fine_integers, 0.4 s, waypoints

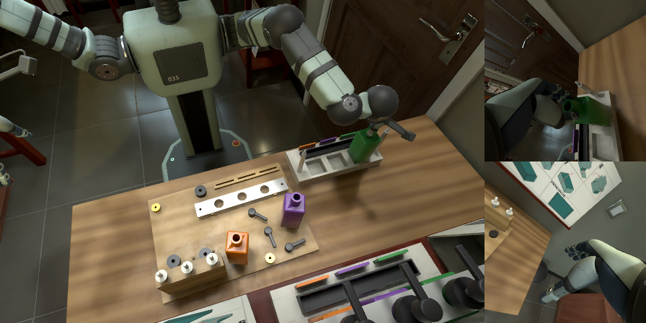R 475 -330 1138, 1 1 -100, 96 -29 0, 81, tips 13 -10 103, 18 89 104, 3 90 105, -11 90 102. L 491 451 942, 0 1 -100, 62 -78 -1, 18, tips 12 -23 104, 20 -54 105, 5 -53 105, -9 -36 47. Base. Camera 852 -3 1536, -52 12 -84, 28 96 -3
47540,-33003,113779,-25202,-18734,-138,8060,1254,-1034,10329,1774,8898,10428,332,8962,10528,-1054,8989,10218,49099,45061,94214,-29584,-10311,-124,1838,1223,-2274,10416,1972,-5397,10538,502,-5347,10490,-909,-3620,4659,0,0,0

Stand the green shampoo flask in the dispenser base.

47558,-32998,113772,-25184,-18766,-148,8060,1251,-1032,10330,1776,8897,10428,329,8961,10529,-1056,8988,10219,49178,45074,93430,-29569,-10305,27,2165,1223,-2103,10422,1992,-5558,10540,503,-5506,10496,-912,-3623,4651,7,1,-2
